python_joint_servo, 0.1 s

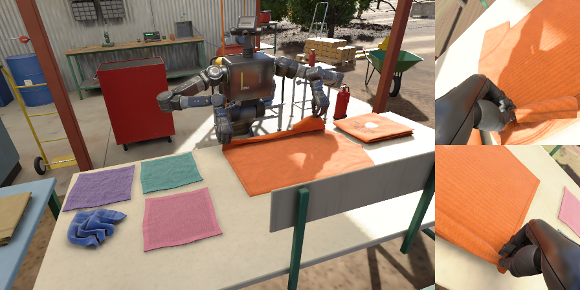R joints 51 70 -54 134 53 -82 59, 370 -258 859, -19 0 -98, 98 1 -19, 0, tips 14 36 125, 21 51 126, 2 51 126, -12 46 122, -27 49 109. L joints 64 60 -50 129 63 -96 58, 405 236 934, -19 -1 -98, -98 0 19, 0, tips 14 -40 124, 21 -50 126, 4 -49 125, -12 -47 122, -27 -49 109. Torso joints 250. Base. Camera 1549 -607 1516, -85 21 -48, 27 96 -6
right.servo_j([0.888, 1.213, -0.946, 2.346, 0.933, -1.430, 1.038])
right.gripper.move(0.000)
right.move_thumb(0.014, 0.036, 0.125)
right.move_index(0.021, 0.051, 0.126)
right.move_middle(0.002, 0.051, 0.126)
right.move_ring(-0.012, 0.046, 0.122)
right.move_little(-0.027, 0.049, 0.109)
left.servo_j([1.114, 1.041, -0.872, 2.251, 1.095, -1.679, 1.020])
left.gripper.move(0.000)
left.move_thumb(0.014, -0.040, 0.124)
left.move_index(0.021, -0.050, 0.126)
left.move_middle(0.004, -0.049, 0.125)
left.move_ring(-0.012, -0.047, 0.122)
left.move_little(-0.027, -0.049, 0.109)
torso.move(0.250)
base.move(0.000, 0.000, 0.000)

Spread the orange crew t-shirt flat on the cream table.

right.servo_j([0.908, 1.179, -0.947, 2.301, 0.968, -1.464, 1.019])
right.move_thumb(0.021, 0.084, 0.098)
right.move_index(0.018, 0.023, 0.111)
right.move_middle(0.005, 0.037, 0.118)
right.move_little(-0.028, 0.049, 0.109)
left.servo_j([1.123, 0.974, -0.899, 2.117, 1.075, -1.667, 0.950])
left.move_thumb(0.021, -0.083, 0.098)
left.move_index(0.018, -0.024, 0.111)
left.move_middle(0.005, -0.036, 0.118)
left.move_little(-0.028, -0.049, 0.109)
